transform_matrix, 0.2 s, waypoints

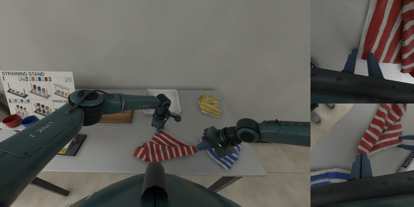R 361 -202 75, 16 45 -88, 46 75 47, 2. L 497 -30 13, -3 1 -100, -82 57 3, 25. Base. Head 0 43. Camera 112 0 577, 73 0 -68, 0 -100 0
right matrix: -0.873 0.460 0.162 0.361 0.480 0.751 0.453 -0.202 0.086 0.473 -0.877 0.075; gripper: 0.002
left matrix: -0.571 -0.820 -0.028 0.497 -0.821 0.571 0.014 -0.030 0.004 0.031 -1.000 0.013; gripper: 0.025
base: 0.000 0.000 0.000
head: -0.001 0.750

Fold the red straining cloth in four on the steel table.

right matrix: -0.873 0.460 0.162 0.362 0.480 0.751 0.453 -0.202 0.087 0.473 -0.877 0.075; gripper: 0.004
left matrix: -0.571 -0.820 -0.029 0.495 -0.821 0.571 0.015 -0.028 0.004 0.033 -0.999 0.012; gripper: 0.023
